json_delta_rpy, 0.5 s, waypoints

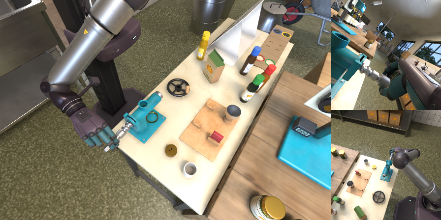R 440 -377 129, 53 -11 -84, 84 -11 54, 30, tips 15 23 124, 23 67 125, 6 69 125, -10 40 63, -21 39 56. Base. Camera 677 -454 649, -26 46 -85, 83 55 4

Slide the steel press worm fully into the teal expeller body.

{"arm": {"position": {"x": 3.7, "y": 56.6, "z": 1.0}, "grip": 0.16, "thumb": {"thumb_x": 2.7, "thumb_y": 26.2, "thumb_z": -8.0}, "index": {"index_x": -1.7, "index_y": -14.2, "index_z": -4.1}, "middle": {"middle_x": -0.2, "middle_y": -12.1, "middle_z": -4.0}, "ring": {"ring_x": 0.2, "ring_y": 0.8, "ring_z": -5.8}, "little": {"little_x": 0.1, "little_y": 1.0, "little_z": -4.3}}}
